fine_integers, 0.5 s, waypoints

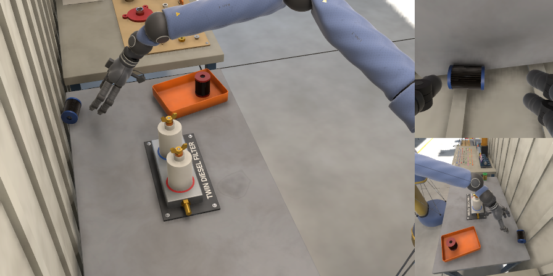R 754 -1046 97, 52 -27 -81, 47 88 1, 99, tips 0 -62 177, 15 60 178, -15 60 178. Base. Camera 1035 263 1164, -33 -63 -70, -89 46 1
75414,-104607,9681,6233,24521,-1852,9893,0,-6150,17652,1517,5972,17828,-1517,6014,17821,0,0,0

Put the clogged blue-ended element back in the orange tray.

80772,-112070,4337,5645,23195,-2100,9919,0,-6174,17650,1517,6009,17827,-1517,6055,17803,-1,2,4
